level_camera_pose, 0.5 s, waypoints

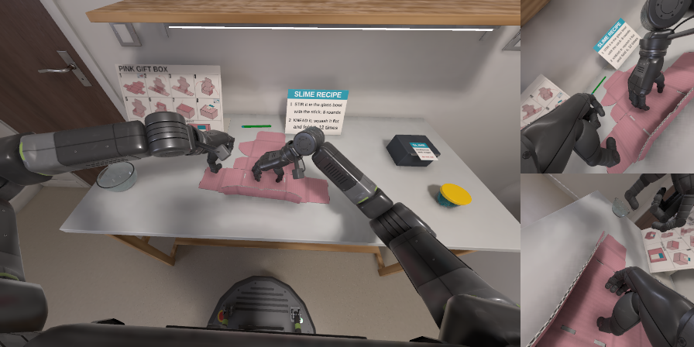R 29 517 378, 0 100 2, -98 -1 19, 55, tips 9 13 124, 19 83 125, 3 83 125, -13 83 122, -28 84 109. L -110 397 362, 4 100 8, -40 9 -91, 27, tips 17 -18 106, 16 -76 107, 6 -44 74, -10 -40 66, -21 -39 60. Base. Head 2 47. Camera 1334, 0 79 62, 100 0 0
R507629345500600502402499519055t500500500i500500500m500500500r500500500l500500500 L472599341504600508460509409027t500500500i500500500m500500500r500500500l500500500 B500500500 E500500

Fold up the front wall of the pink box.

R508632334502600500402502519055t508498501i503498500m502499501 L472599341504600508461509409027t501500501
